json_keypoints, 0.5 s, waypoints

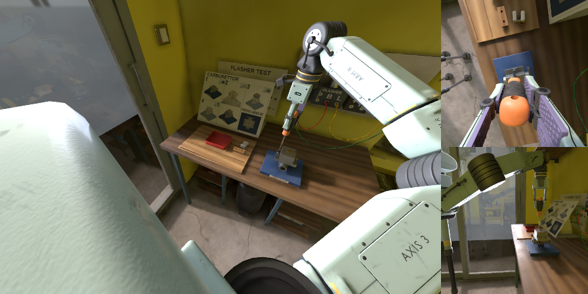R 714 183 1048, 1 2 -100, 100 5 1, 31. Base. Camera 215 56 1352, 53 50 -69, 69 -73 0
{"arm": {"points": [713.6, 179.8, 1167.8, 689.0, 181.2, 1047.6, 739.4, 183.9, 1048.0]}, "base": [0.0, 0.0, 0.000]}

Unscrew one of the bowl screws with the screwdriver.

{"arm": {"points": [712.3, 179.0, 1163.9, 704.3, 159.6, 1043.9, 716.3, 199.5, 1043.9]}}
